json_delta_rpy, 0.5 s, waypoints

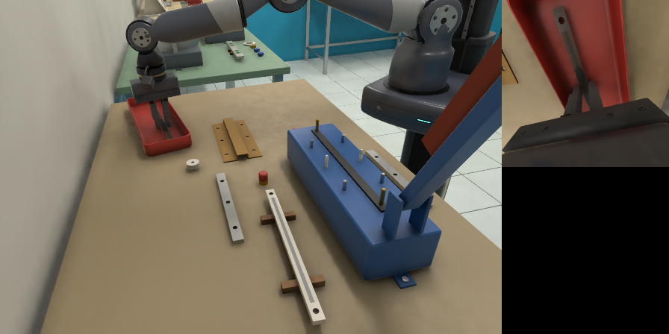R 618 -396 19, 0 0 -100, 95 -31 0, 15. Base. Camera 983 391 399, -54 -65 -54, -74 67 -5

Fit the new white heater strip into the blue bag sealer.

{"arm": {"position": {"x": 0.1, "y": -0.2, "z": 3.6}, "rotation": {"roll": 0.0, "pitch": 0.1, "yaw": 0.0}, "grip": 0.26}, "base": {"forward": -0.1, "left": 0.1, "turn_left": 0.0}}
